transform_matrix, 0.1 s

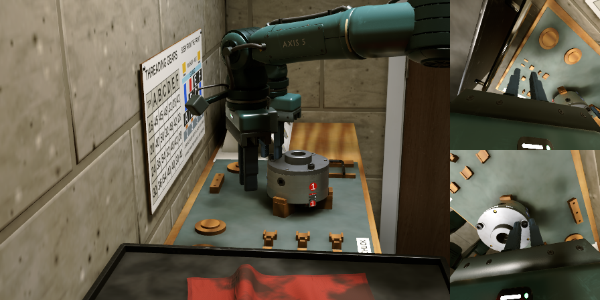R 516 1 129, 0 -1 -100, 94 -34 1, 18. L 527 280 169, 0 0 -100, 36 -93 0, 21. Base. Camera 406 1196 505, 16 -94 -30, -99 -16 -3
right matrix: 0.338 0.941 0.002 0.516 0.941 -0.338 -0.009 0.001 -0.008 0.005 -1.000 0.129; gripper: 0.018
left matrix: 0.934 0.356 -0.001 0.527 0.356 -0.934 0.004 0.280 0.000 -0.004 -1.000 0.169; gripper: 0.021
base: 0.000 0.000 0.000

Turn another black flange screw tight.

right matrix: -0.178 0.984 -0.006 0.516 0.984 0.178 -0.008 0.001 -0.007 -0.007 -1.000 0.129
left matrix: 0.934 0.356 -0.001 0.527 0.356 -0.934 0.004 0.280 0.000 -0.005 -1.000 0.168
